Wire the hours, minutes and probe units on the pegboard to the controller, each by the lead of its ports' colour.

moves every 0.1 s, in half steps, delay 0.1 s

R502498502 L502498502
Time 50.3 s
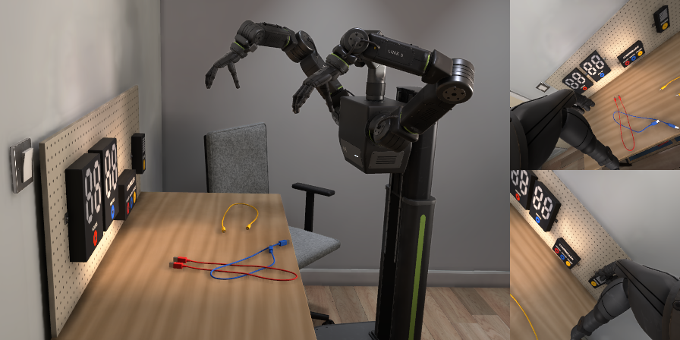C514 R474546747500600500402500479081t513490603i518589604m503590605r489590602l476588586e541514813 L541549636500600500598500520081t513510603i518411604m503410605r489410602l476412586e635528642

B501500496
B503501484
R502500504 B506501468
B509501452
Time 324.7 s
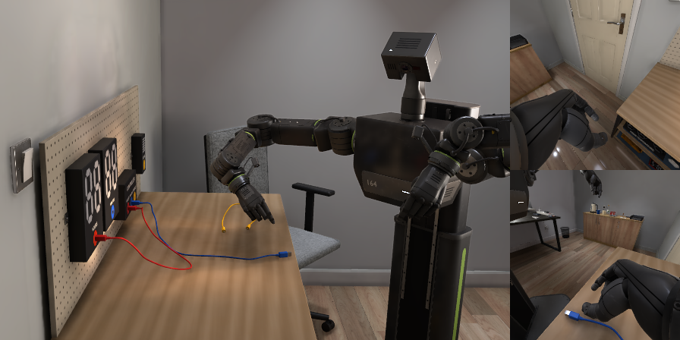C514 R515629644557581515525500403014t513521604i513558605m505536563r492533556l482533550e508580727 L581588542462584540537474589013t512479604i513443605m506464562r492466555l482468550e683543548

R498564500
R500572502
R502564502
R504550502
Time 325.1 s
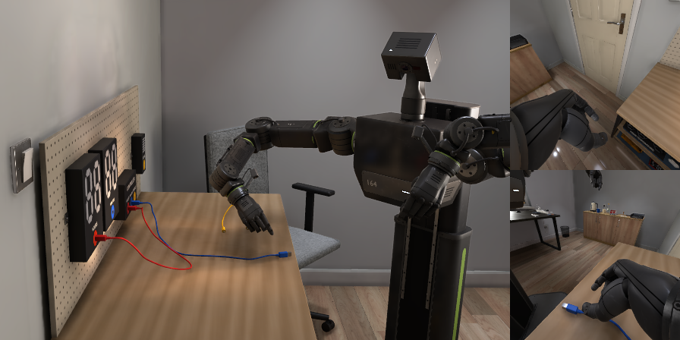C514 R514638644557581515525500403014t513521604i513558605m505536563r492533556l482533550e507583725 L581588542462584540537474589013t512479604i513443605m506464562r492466555l482468550e683543548

R506538502500500500500
R506524502
R506516502
hold
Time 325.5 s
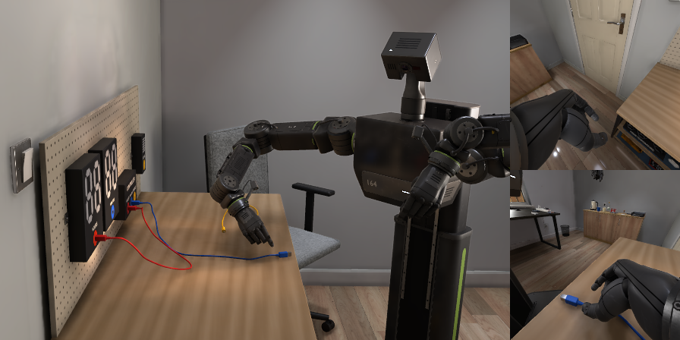C514 R515646644557581515525500403014t513521604i513558605m505536563r492533556l482533550e506586724 L581588542462584540537474589013t512479604i513443605m506464562r492466555l482468550e683543548

hold
hold
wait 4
R512506503500496500500
R524514503498492500500
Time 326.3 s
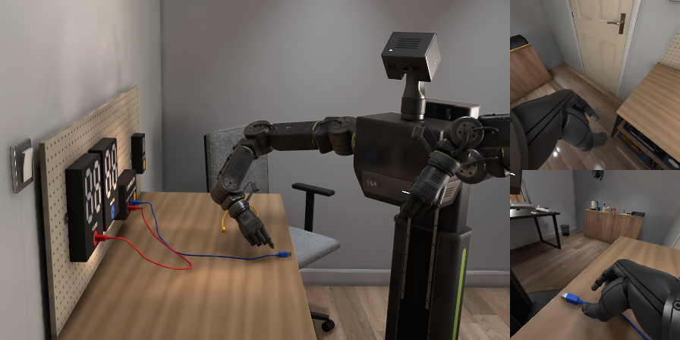C514 R515647644557581515525500403014t513521604i513558605m505536563r492533556l482533550e506586724 L581588542462584540537474589013t512479604i513443605m506464562r492466555l482468550e683543548

R534522506498492500500
R538528508498494502500
R534530508
R526528506500498500500
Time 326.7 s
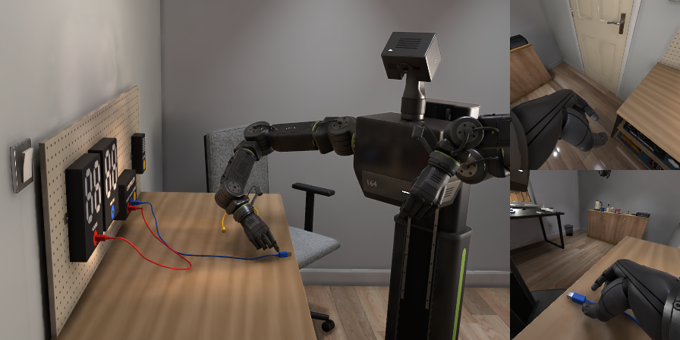C514 R519650645557581517529499404014t513521604i513558605m505536563r492533556l482533550e507587724 L581588542462584540537474589013t512479604i513443605m506464562r492466555l482468550e683543548

R516522503
R510516503
R506510502
R504506502
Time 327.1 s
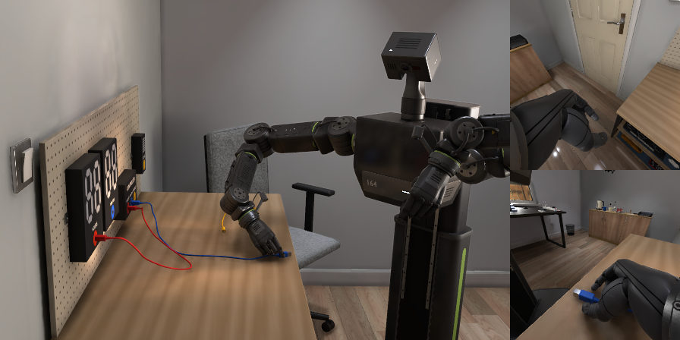C514 R523655646556581517530499405014t513521604i513558605m505536563r492533556l482533550e507588723 L581588542462584540537474589013t512479604i513443605m506464562r492466555l482468550e683543548

hold
hold
Ri500498500
Rt500505499i501494498m500500499r500500499
Ri501494499m500500497r500500497l500500498
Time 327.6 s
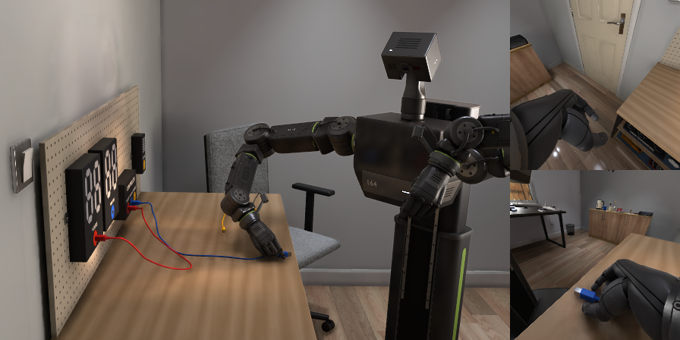C514 R523656646556581517530499405013t513521604i513557605m505536563r492533556l482533550e507588723 L581588542462584540537474589013t512479604i513443605m506464562r492466555l482468550e683543548

Rt500500501i500501500m500501500r500501500l500500501
Rm500500501r500500501l500500501
Rt500497501
hold
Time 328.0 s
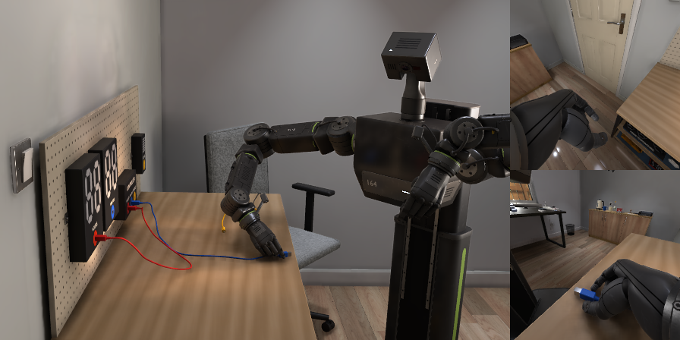C514 R523656646556581517530499405011t513523605i513556605m505537562r492534556l482533550e507588723 L581588542462584540537474589013t512479604i513443605m506464562r492466555l482468550e683543548

Rt499503500i500498500
Rt499505500i500496500
hold
Rt499506500i500496500
Rt499505500i500496500
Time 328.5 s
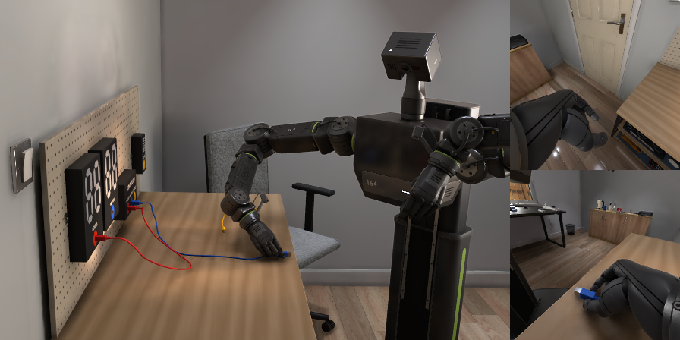C514 R523656646556581517530499405006t513526605i513553605m505536562r492533556l482533550e507588723 L581588542462584540537474589013t512479604i513443605m506464562r492466555l482468550e683543548

Rt499505499i500496500
Rt499506499i500496500
Rt499505498i500497499
Rt500510497i501491497m500500498r500500498l500500498
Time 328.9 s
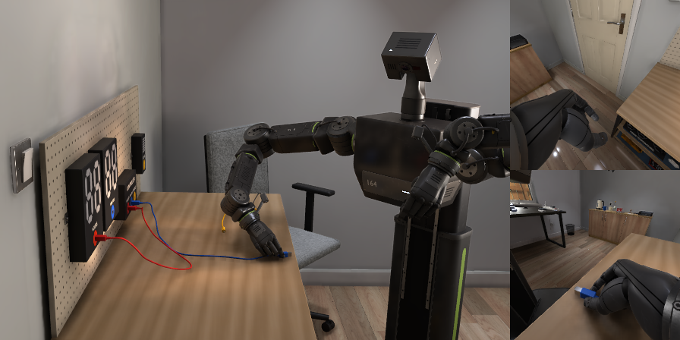C514 R523656646556581517530499405002t513529605i513551606m505536562r492533556l482533550e507588723 L581588542462584540537474589013t512479604i513443605m506464562r492466555l482468550e683543548

Rt500513495i502488495m500500497l501500498
Rt500507498i501493498r500500497
Rm500500497l501500498
Rm500500497r500500497
R502496500l500500498
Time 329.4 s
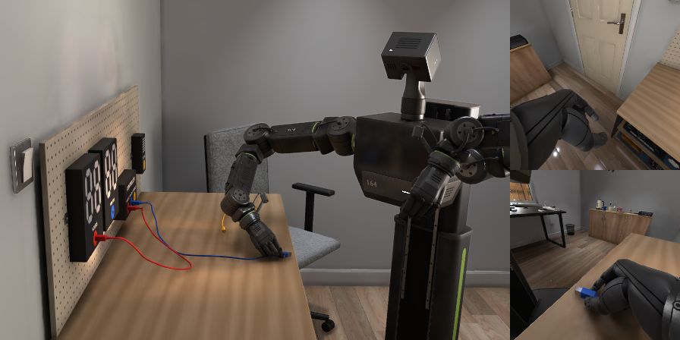C514 R523656646556581517530499405001t513530604i513551605m505537559r492533553l483533548e507588723 L581588542462584540537474589013t512479604i513443605m506464562r492466555l482468550e683543548

R502492500
R502482502m500500497r500500498l500500498
R502474502
R502464502
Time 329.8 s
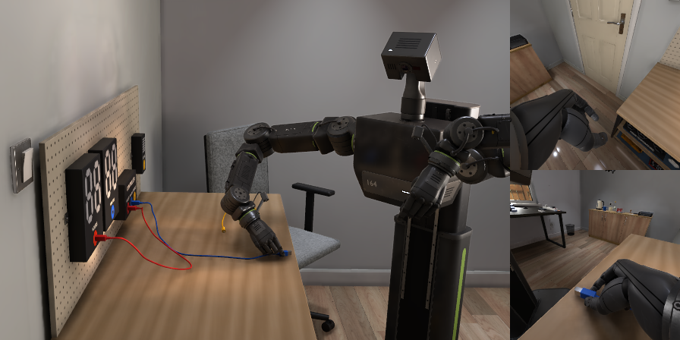C514 R523655646556581517530499405001t513530604i513550605m506537557r492533551l482533546e507588724 L581588542462584540537474589013t512479604i513443605m506464562r492466555l482468550e683543548

R502460500
R500462500
R502468500
R502478502
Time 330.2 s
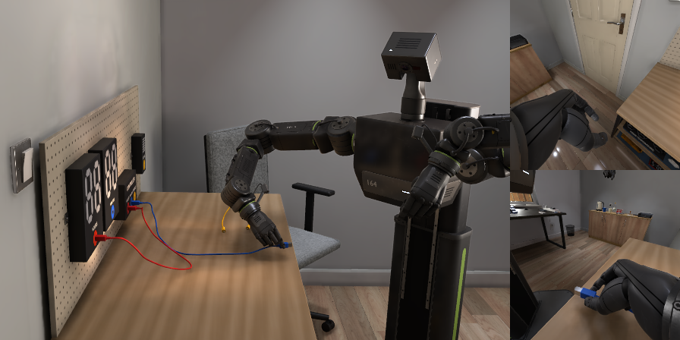C514 R523648646556581517530499405001t513530604i513550605m506537555r492533550l482533545e508586725 L581588542462584540537474589013t512479604i513443605m506464562r492466555l482468550e683543548

R502486502
R500492500
hold
hold
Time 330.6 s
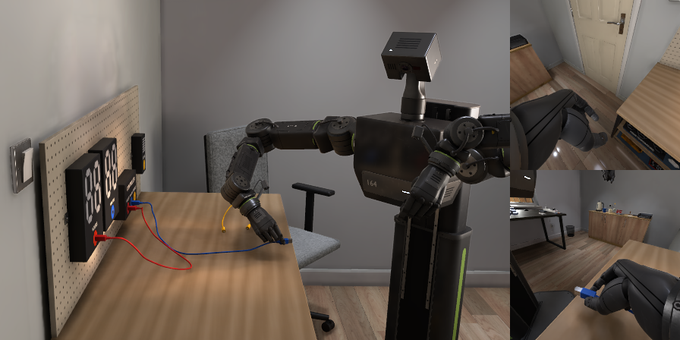C514 R523645646556581517530499405001t513530604i513550605m506537555r492533550l482533545e508585726 L581588542462584540537474589013t512479604i513443605m506464562r492466555l482468550e683543548

R502498502
hold
hold
hold
R499492490504508502500
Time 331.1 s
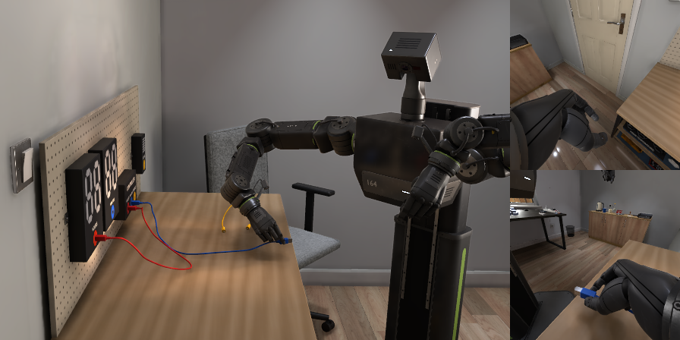C514 R523645646556581517530499405001t513530604i513550605m506537555r492533550l482533545e508585726 L581588542462584540537474589013t512479604i513443605m506464562r492466555l482468550e683543548

R493484480508518502500
R486476467512528505500t501507498i501493497m500501499r500501499l500501499
R480474465516536505500
R478474467518542503500
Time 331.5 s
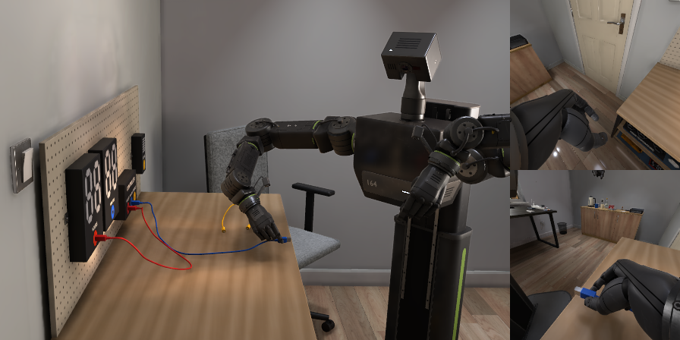C514 R521642642557581515519505402001t513530604i513550605m506537554r492534549l482533545e508584726 L581588542462584540537474589013t512479604i513443605m506464562r492466555l482468550e683543548

R476474468520544503500
R472476474520544501500t501507498i501493498r499501499l500501500
R471476476520544501500
R469480480520544497500
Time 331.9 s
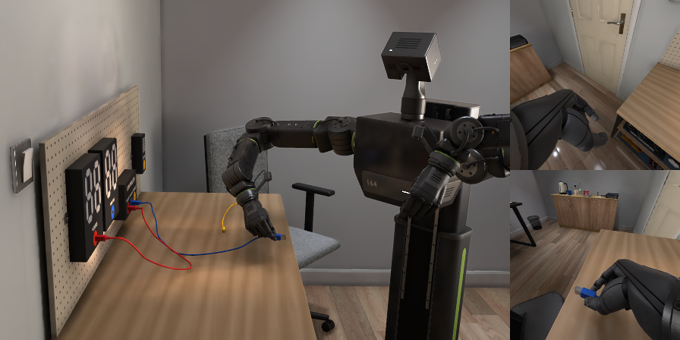C514 R517639637558581511497515401001t513530604i513550605m506538554r492534549l482534544e507583726 L581588542462584540537474589013t512479604i513443605m506464562r492466555l482468550e683543548

R469480482518544497500
R467482486518544495500
R467484488518544495500
R467484490518544493500
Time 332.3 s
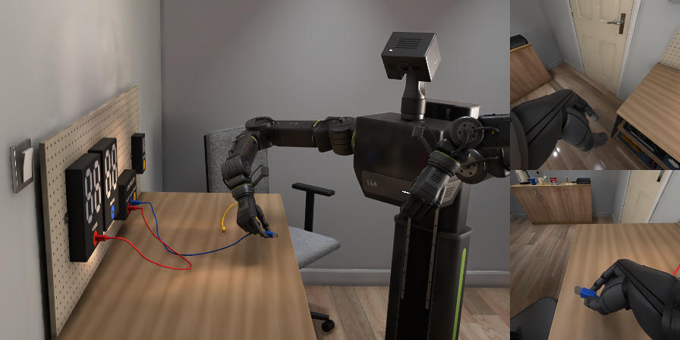C514 R511635633562578503469529409001t513530604i513550605m506538554r491535548l482535544e507582725 L581588542462584540537474589013t512479604i513443605m506464562r492466555l482468550e683543548

R467486490518544493500
R466484492519544491500
R466486492517544489500
R466486494517544489500
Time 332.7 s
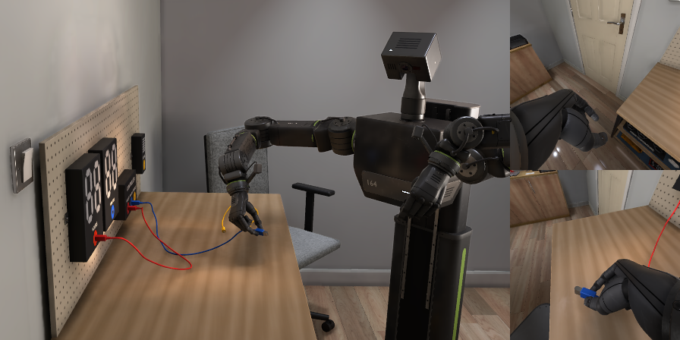C514 R505632631566575495448540425001t513530604i513550605m506538554r491535548l482535544e506581724 L581588542462584540537474589013t512479604i513443605m506464562r492466555l482468550e683543548

R464488494515544489500
R464488496515544487500
R462490498513544485500
R464488498511542485500
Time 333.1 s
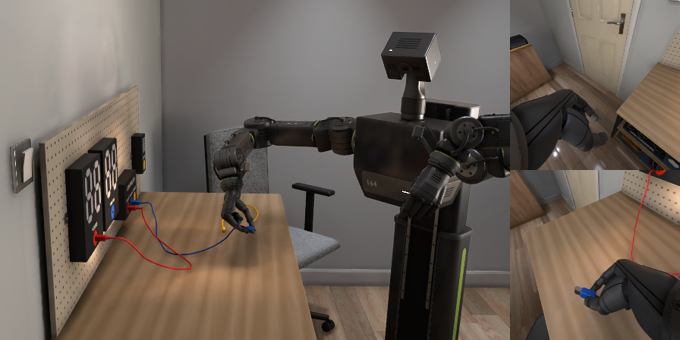C514 R499630629569571484434551445001t513530604i513550605m506538554r491535548l482535544e505581723 L581588542462584540537474589013t512479604i513443605m506464562r492466555l482468550e683543548

R464488498511542485500
R464488500509542483500
R462490500509544483500
R462492500507544482500
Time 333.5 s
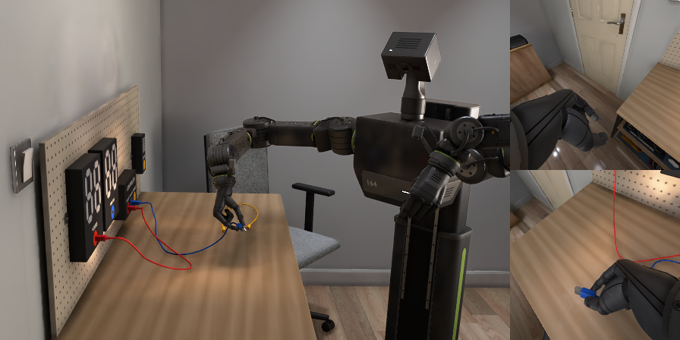C514 R493629628570566472429560463001t513530604i513550605m506538554r491535548l482535544e504581721 L581588542462584540537474589013t512479604i513443605m506464562r492466555l482468550e683543548

R462492500507544482500
R464492502505544482500
R464490502503544480500
R462490504501544480500
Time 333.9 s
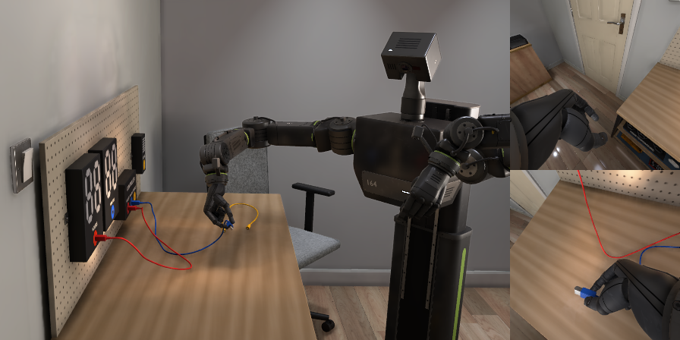C514 R485627628567559454430570488001t513530604i513550605m506538554r491535548l482535544e504581721 L581588542462584540537474589013t512479604i513443605m506464562r492466555l482468550e683543548

R462492504501544480500e498494498
R462492504499544482500e498492498
R462492504499544482500
R462492504497542482500t502507498i501492498r500501500
